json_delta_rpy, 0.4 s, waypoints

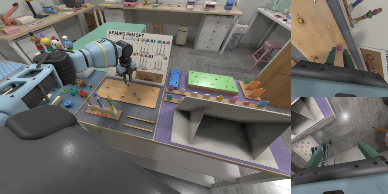R 389 -467 352, 0 0 -100, 0 -100 0, 110. L 621 419 36, -1 0 -100, 91 -42 -1, 24. Base. Head 30 48. Camera 184 39 514, 58 33 -74, 50 -87 0

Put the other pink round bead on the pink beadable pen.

{"right": {"position": {"x": 0.1, "y": 0.1, "z": -0.1}}, "left": {"position": {"x": -0.9, "y": -0.1, "z": -21.0}, "rotation": {"roll": 0.0, "pitch": 0.1, "yaw": -0.1}}, "base": {"forward": 0.0, "left": 0.1, "turn_left": 0.0}, "head": {"pan": -0.1, "tilt": 0.0}}
